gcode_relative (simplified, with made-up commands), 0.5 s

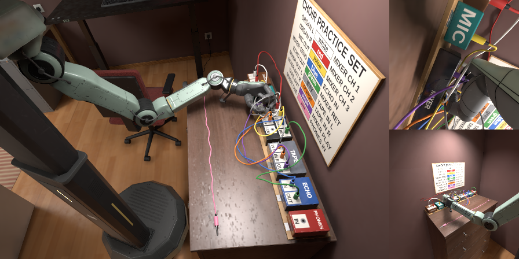R 402 -669 80, -64 -73 -24, 75 -66 2, 8, tips 23 37 129, 24 76 131, 8 53 85, -13 48 78. Base. Camera -319 -712 797, 57 32 -76, 36 -92 -12

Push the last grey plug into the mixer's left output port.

G91 G1 X9.5 Y10.9 Z15.4 A0.0 B0.0 C0.0 S9.6
M100 (thumb) -0.7 1.3 -0.7
M100 (middle) -0.9 0.1 6.6
